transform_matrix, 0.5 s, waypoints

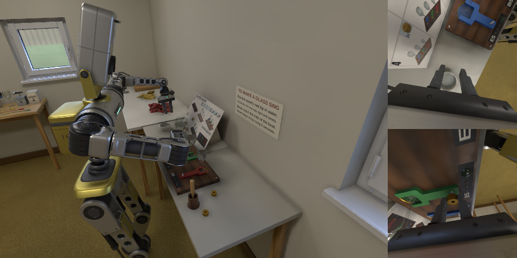R 317 165 67, -12 47 -88, -97 -25 0, 26. L 313 556 183, 10 -23 -97, -91 -41 0, 35. Base. Camera 324 -833 746, 10 88 -46, 99 -14 -5
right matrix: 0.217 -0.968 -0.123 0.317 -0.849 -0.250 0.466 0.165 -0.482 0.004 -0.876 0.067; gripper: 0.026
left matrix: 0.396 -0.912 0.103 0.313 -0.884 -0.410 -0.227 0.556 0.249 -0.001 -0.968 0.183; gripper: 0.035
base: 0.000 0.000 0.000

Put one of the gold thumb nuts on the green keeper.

right matrix: 0.218 -0.968 -0.122 0.317 -0.849 -0.250 0.466 0.165 -0.482 0.002 -0.876 0.059; gripper: 0.016
